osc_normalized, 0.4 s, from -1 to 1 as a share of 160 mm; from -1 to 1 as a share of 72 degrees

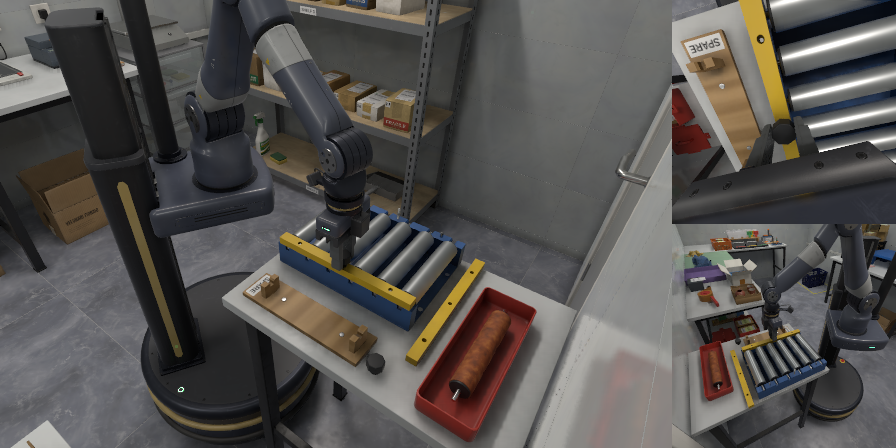R 206 -423 871, 1 0 -100, 82 57 0, 30. Base. Camera -48 -989 1430, 31 73 -61, 93 -38 1

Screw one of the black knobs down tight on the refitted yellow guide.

[0.000, 0.000, 0.000, -0.002, 0.005, -0.003, 0.25, 0.000, 0.000, 0.000]
